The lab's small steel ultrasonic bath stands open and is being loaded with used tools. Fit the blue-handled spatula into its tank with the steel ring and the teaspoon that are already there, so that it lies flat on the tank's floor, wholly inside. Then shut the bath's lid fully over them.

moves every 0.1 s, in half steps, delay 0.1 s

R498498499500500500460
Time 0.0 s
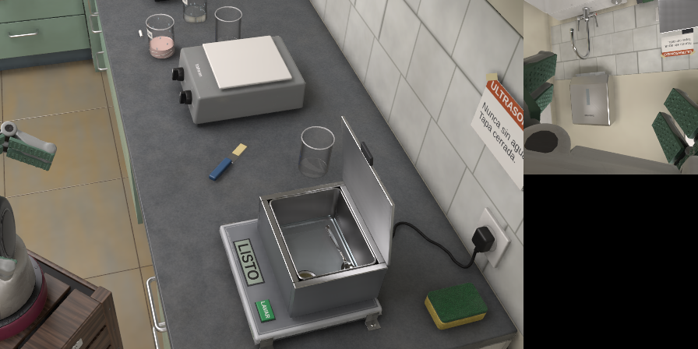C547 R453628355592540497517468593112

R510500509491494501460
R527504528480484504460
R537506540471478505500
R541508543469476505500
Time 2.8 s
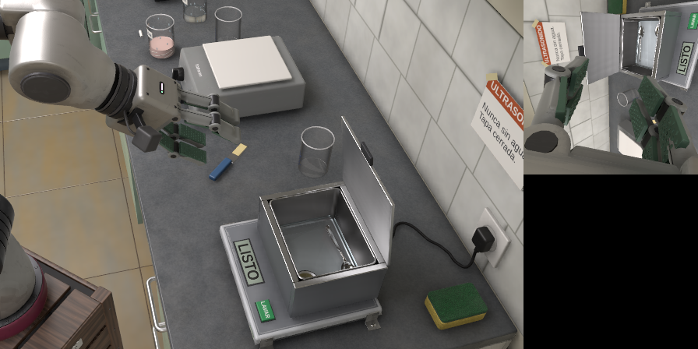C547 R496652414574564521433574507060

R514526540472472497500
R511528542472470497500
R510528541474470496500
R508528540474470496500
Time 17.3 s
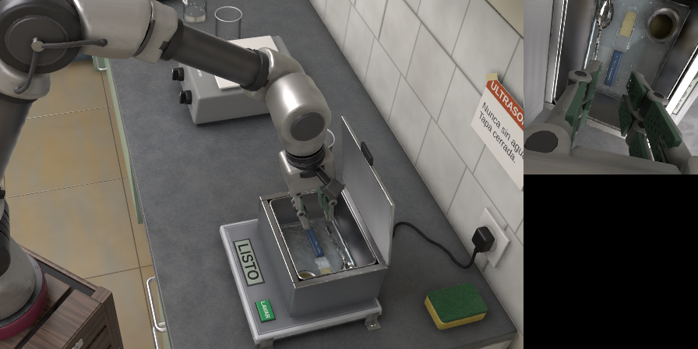C547 R540712434522597505407523471032

R494382494500500481500
R492382493500500481500
R494382494501502484500
R496382492501502484500
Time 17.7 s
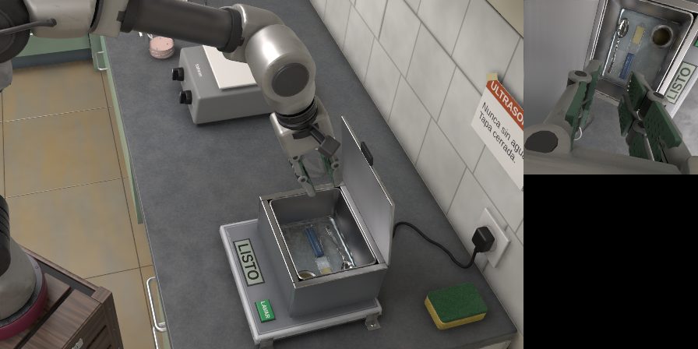C547 R539688433535594505411535472032

R508386496499500483500
R525388500500500481500
R555406506501500484500
R579428509502500486500
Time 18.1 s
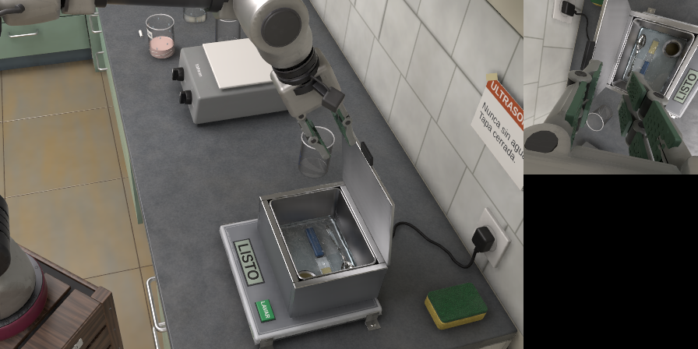C547 R541668433544590505415544472032

R594464514501500490500
R592498516501500492500
R575530514500500494500
R553550511502500494500
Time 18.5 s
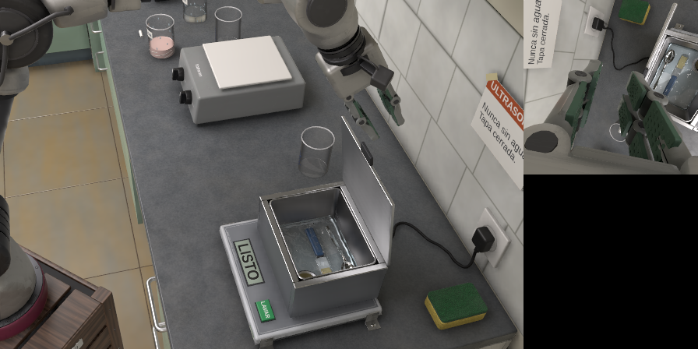C547 R561660436551586506418550473032

R531558508501500496500
R517556506
R508536503
R502516501
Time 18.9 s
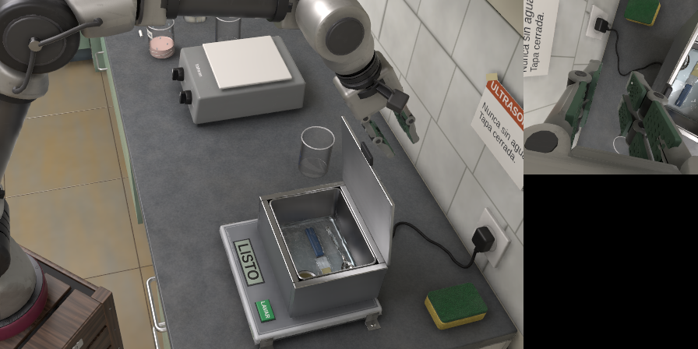C547 R568671437552585506419552473032

hold
hold
hold
hold
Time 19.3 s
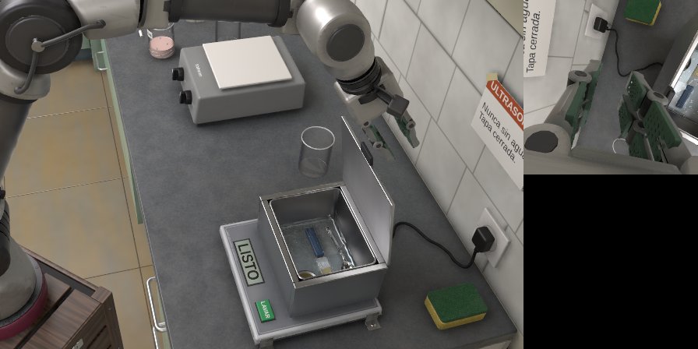C547 R568673437552585506419552473032

hold
hold
hold
hold
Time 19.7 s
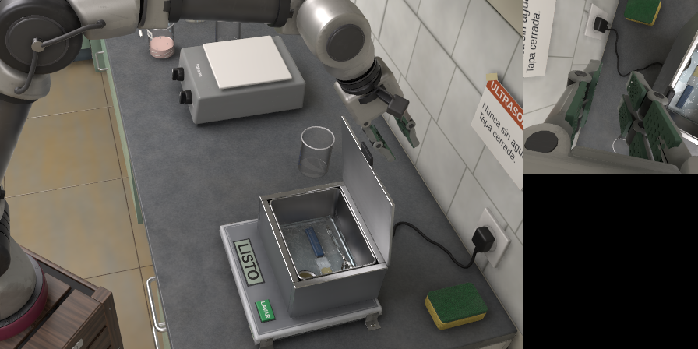C547 R568673437552585506419552473032

hold
hold
hold
hold
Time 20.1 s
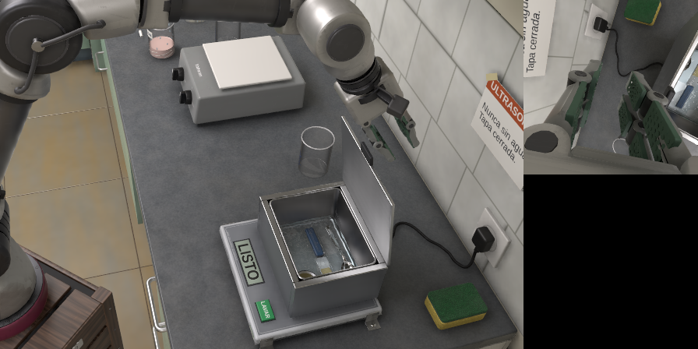C547 R568673437552585506419552473032

hold
hold
hold
hold
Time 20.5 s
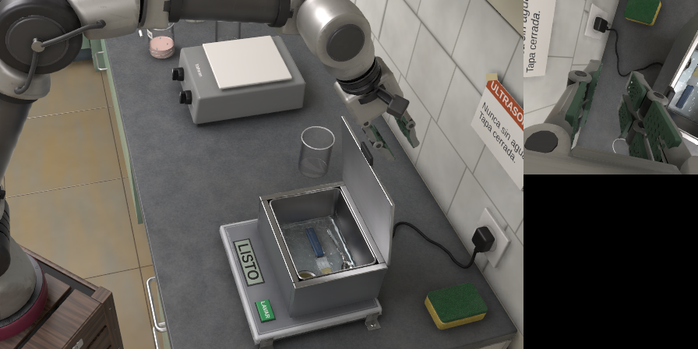C547 R568673437552585506419552473032

hold
hold
hold
hold
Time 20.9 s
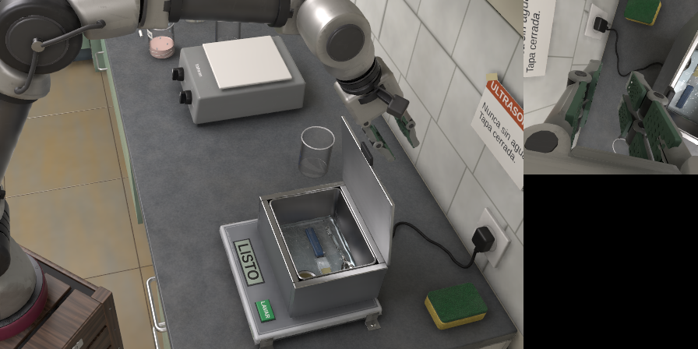C547 R568673437552585506419552473032

hold
hold
hold
hold
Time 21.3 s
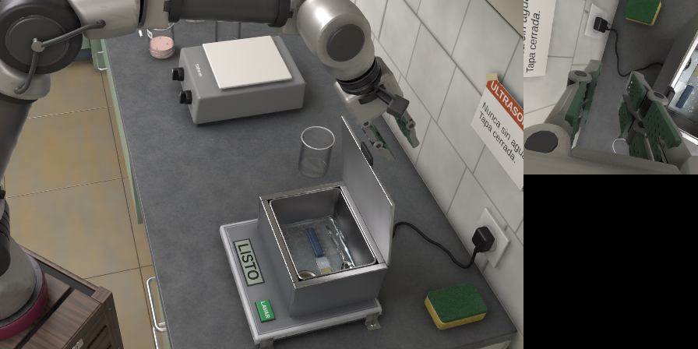C547 R568673437552585506419552473032

hold
hold
hold
hold
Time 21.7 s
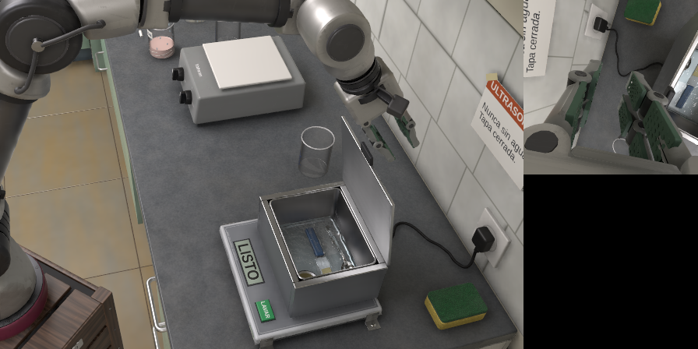C547 R568673437552585506419552473032

hold
hold
hold
hold
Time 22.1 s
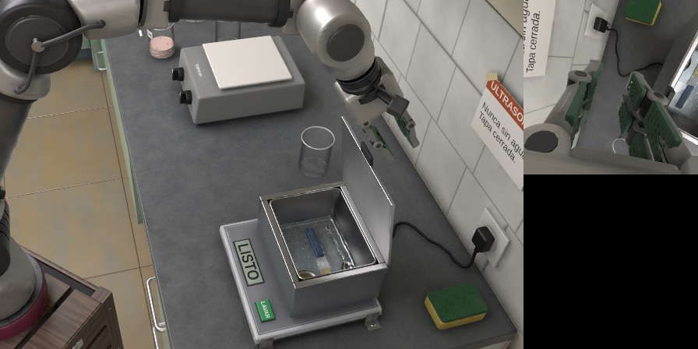C547 R568673437552585506419552473032

hold
hold
hold
hold
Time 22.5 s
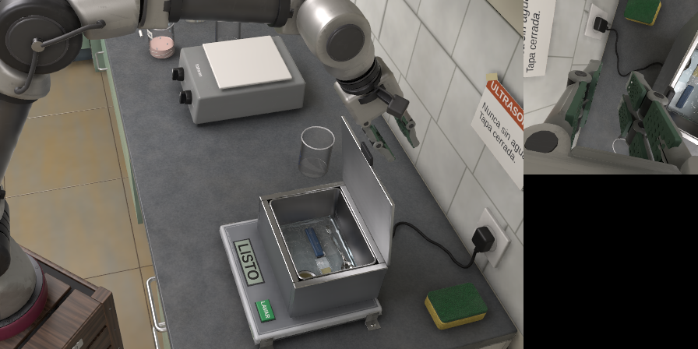C547 R568673437552585506419552473032

hold
hold
hold
hold
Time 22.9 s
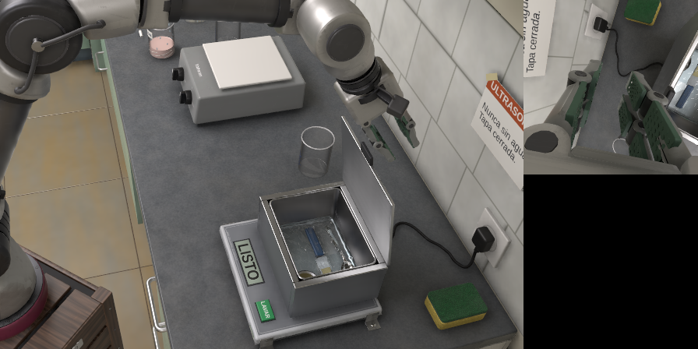C547 R568673437552585506419552473032

hold
hold
hold
hold
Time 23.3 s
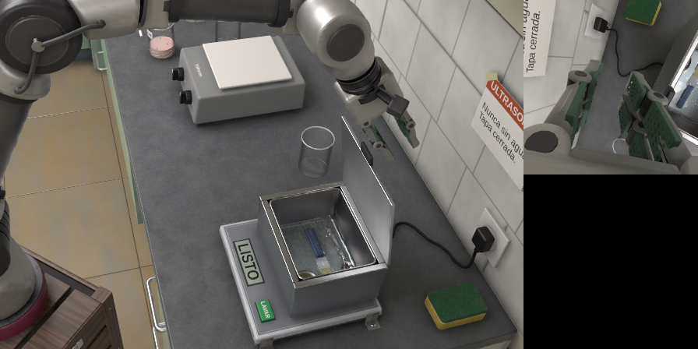C547 R568673437552585506419552473032

hold
hold
hold
hold
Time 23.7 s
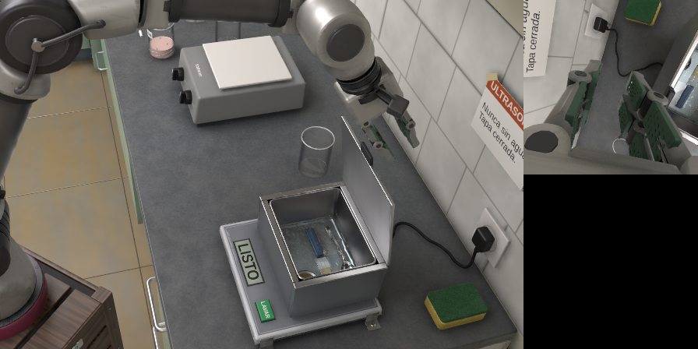C547 R568673437552585506419552473032

hold
hold
hold
hold
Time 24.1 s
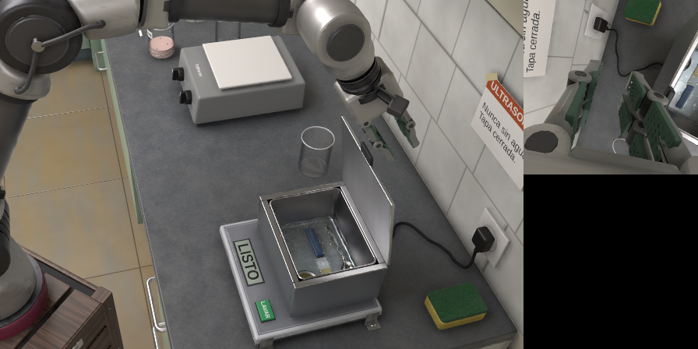C547 R568673437552585506419552473032

hold
hold
hold
hold
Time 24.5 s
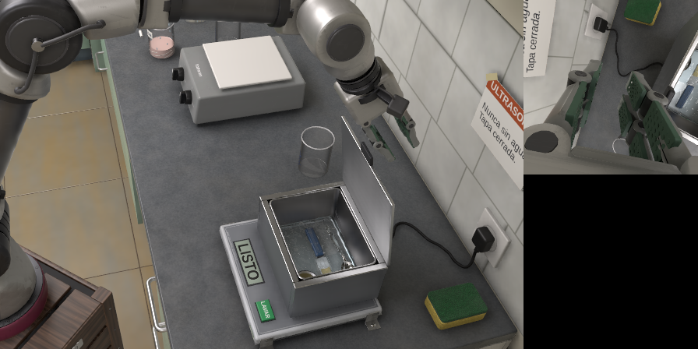C547 R568673437552585506419552473032

hold
hold
hold
hold
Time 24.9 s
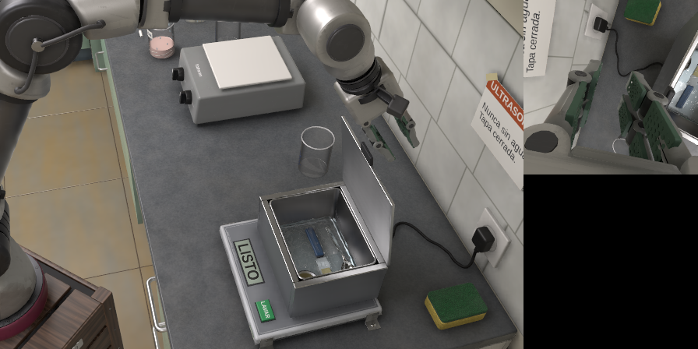C547 R568673437552585506419552473032

hold
hold
hold
hold
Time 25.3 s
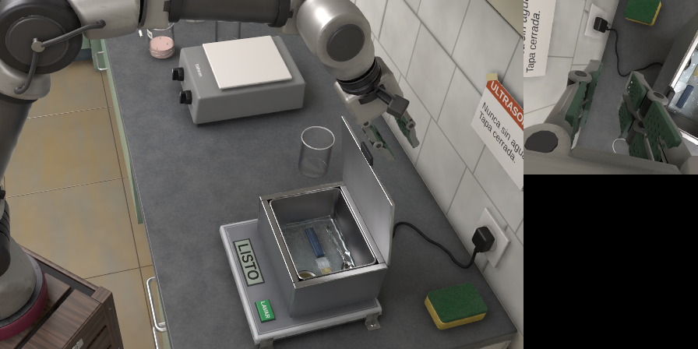C547 R568673437552585506419552473032

hold
hold
hold
hold
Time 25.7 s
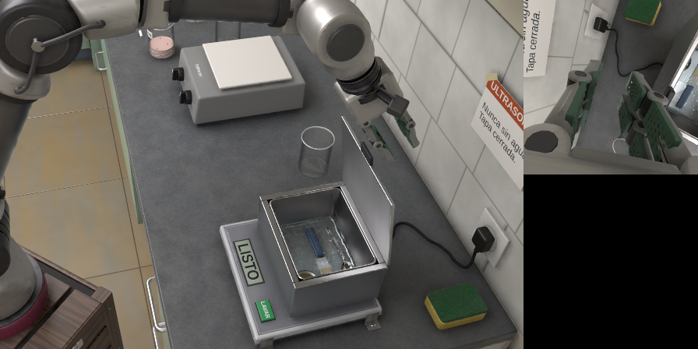C547 R568673437552585506419552473032

R481498494
R462500487
R443502481
R431508479499500502500
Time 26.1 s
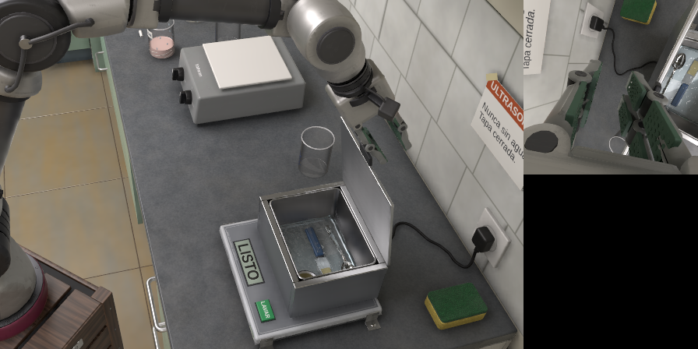C547 R564673436553585506419552473032

R422518476
R418528475499500504500
R420540474
R424550475501500504500
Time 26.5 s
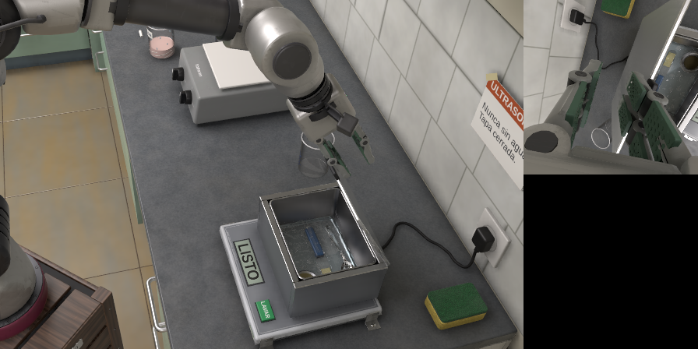C547 R548678431551586506418551472032

R432560477501500504500
R437566479499500504500
R447574482499500504500
R456576486499500504500
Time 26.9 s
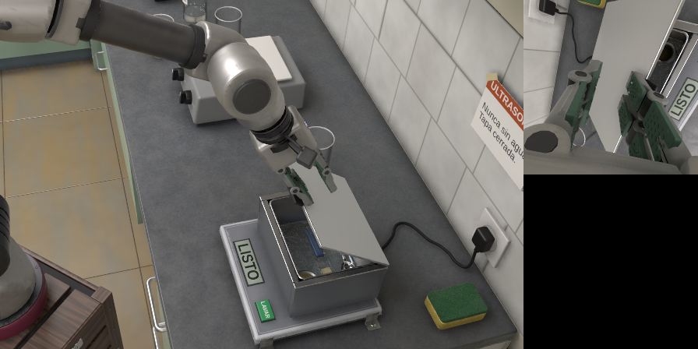C547 R537690427550586506418549472032

R468570489
R477560492499500504500
R485546495
R491536497
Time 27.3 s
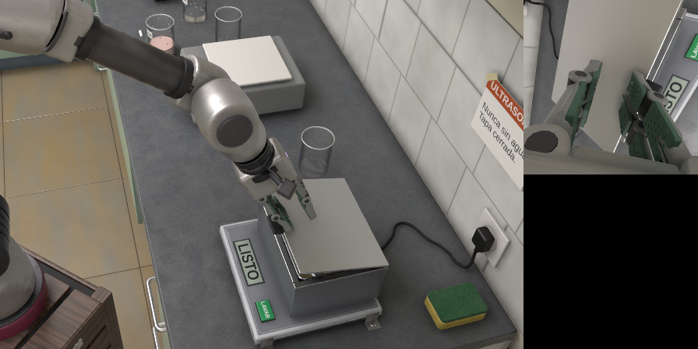C547 R529706425548588505416547472032

R494524498
R496516499
R496510499
R496506499
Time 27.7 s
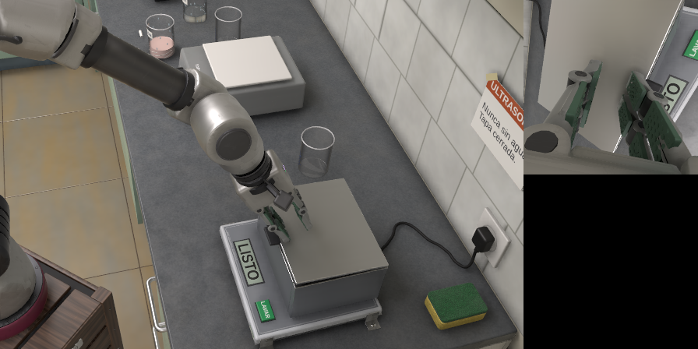C547 R529711425547588505416547472032

R496502499
R496500499
R496500499
R498502499
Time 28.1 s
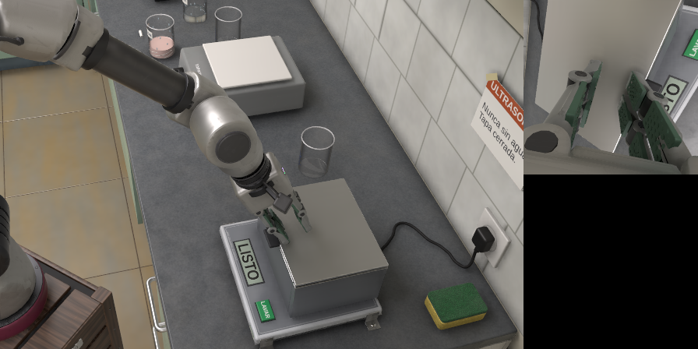C547 R529713425547588505416547472032

R498502499
R498502499
R498502499
R498504499
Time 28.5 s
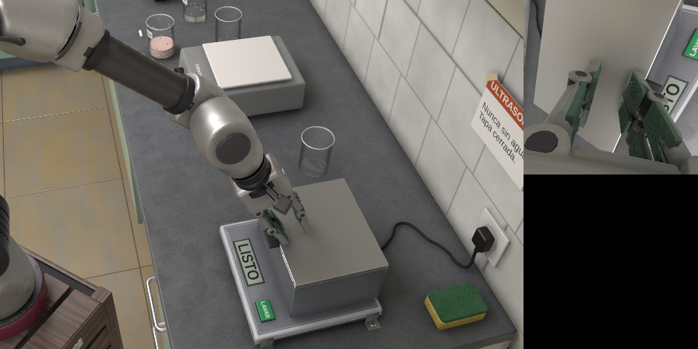C547 R529713425547588506416547472032

R498502499500502500500
hold
R500502500500500500500
hold
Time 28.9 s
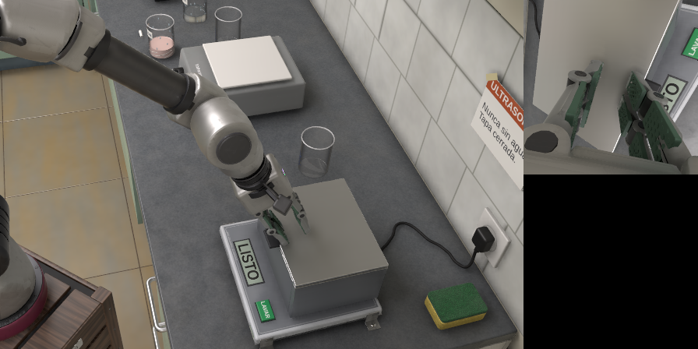C547 R528713425547588505416546472032

hold
hold
hold
hold
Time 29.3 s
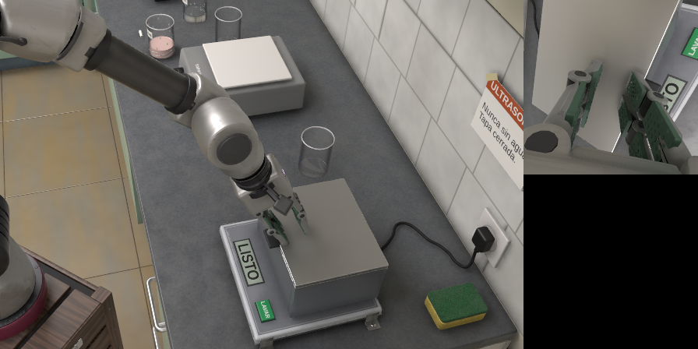C547 R528713425546589506416546472031

hold
R496474501501500498540
R490444499501500498540
R480412498501502498540
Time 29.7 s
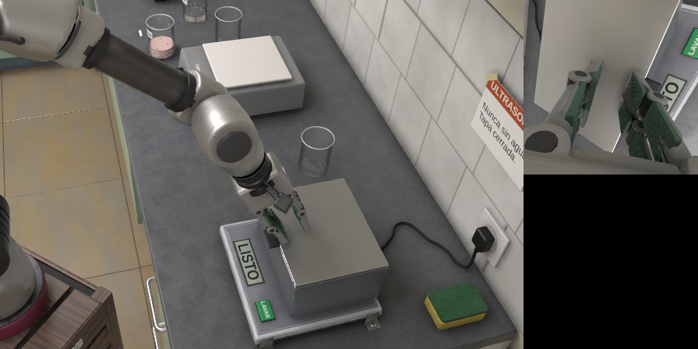C547 R528711425546588506416546472032

R472402497500502500540
R466402495499500502540
R464410494499500504540
R470428496501502503540
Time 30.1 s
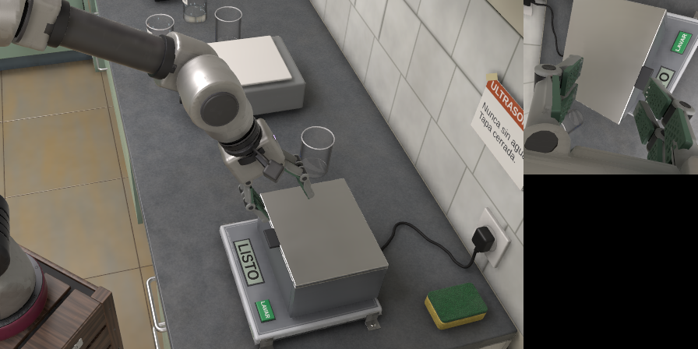C547 R524695424546588505416546472071

R477450499501500503540
R485474499499500502500
hold
hold
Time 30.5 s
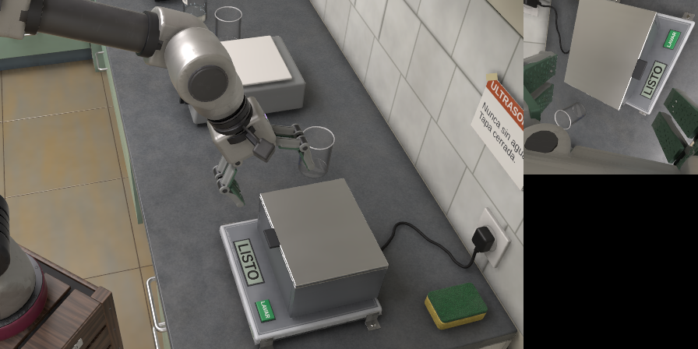C547 R519684424545589505415544473112

R499496497
hold
hold
hold
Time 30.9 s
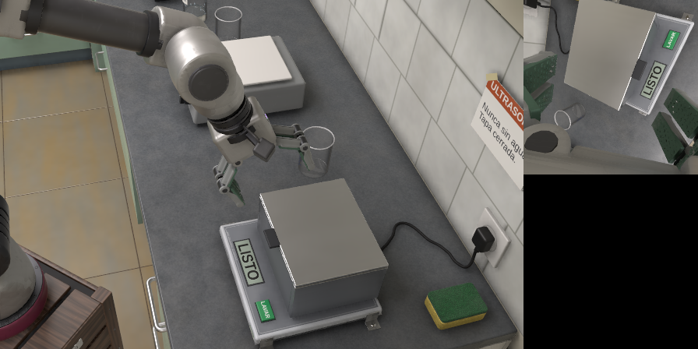C547 R519684424545589505414544473112

hold
hold
hold
hold
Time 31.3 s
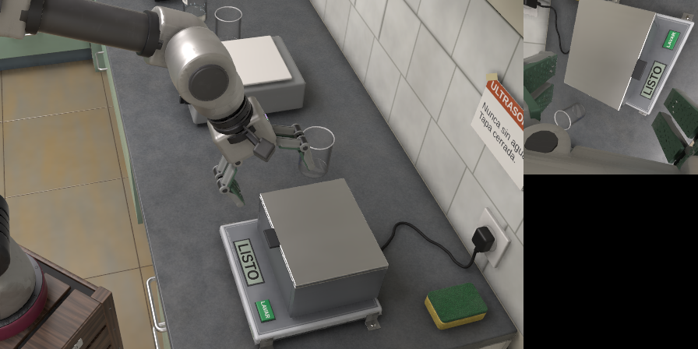C547 R519684424545589505414544473112

hold
hold
hold
hold
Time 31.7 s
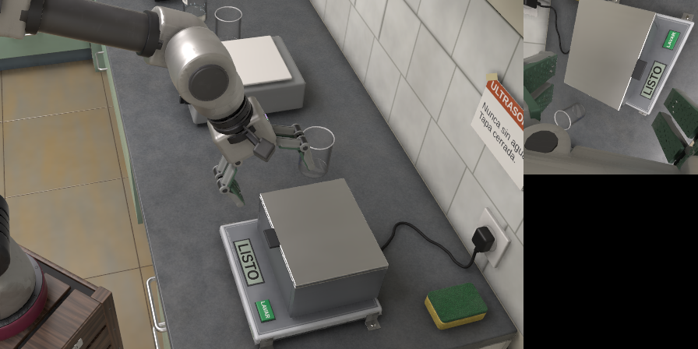C547 R519684424545589505414544473112

hold
hold
hold
hold
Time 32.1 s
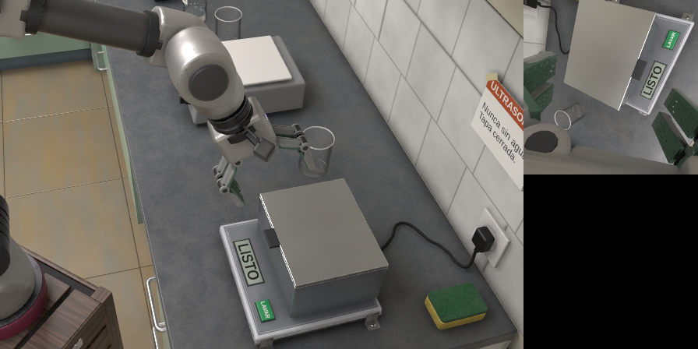C547 R519684424545589505414544473112

hold
hold
hold
hold
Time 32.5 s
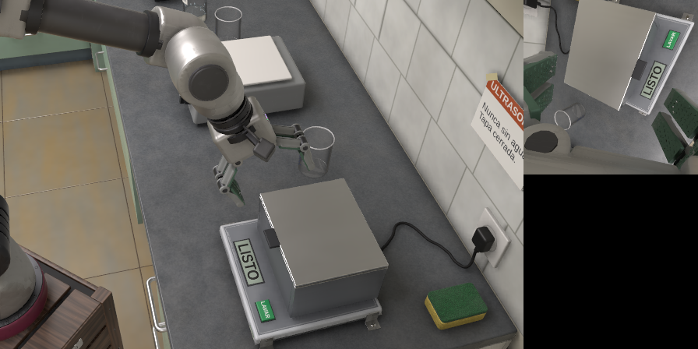C547 R519684424545589505414544473112

hold
hold
hold
hold
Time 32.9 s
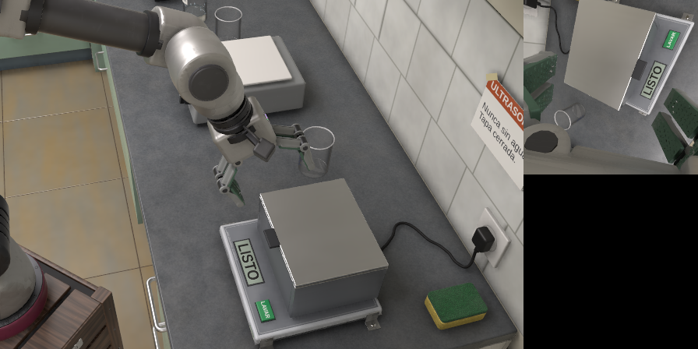C547 R519684424545589505414544473112

hold
hold
hold
hold
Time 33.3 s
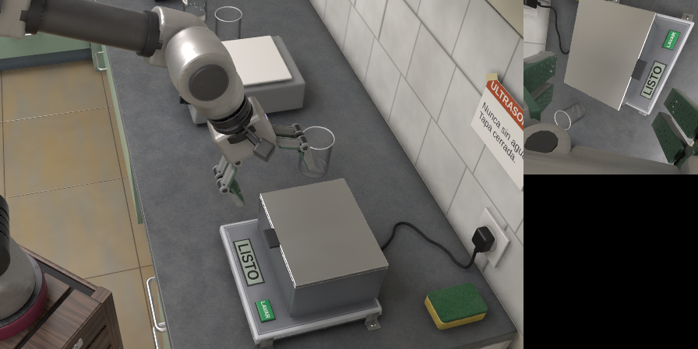C547 R519684424545589505414544473112

hold
hold
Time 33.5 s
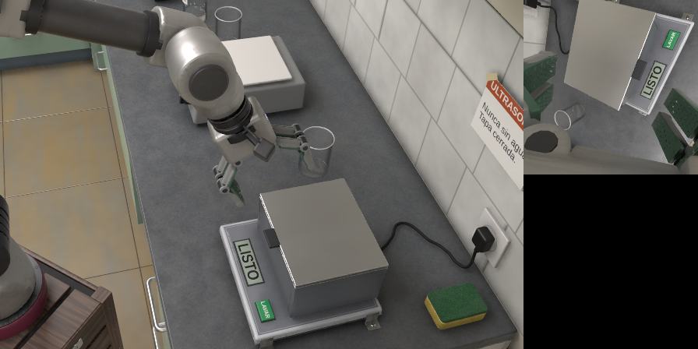C547 R519684424545589505414544473112

hold
hold
hold
hold
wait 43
done
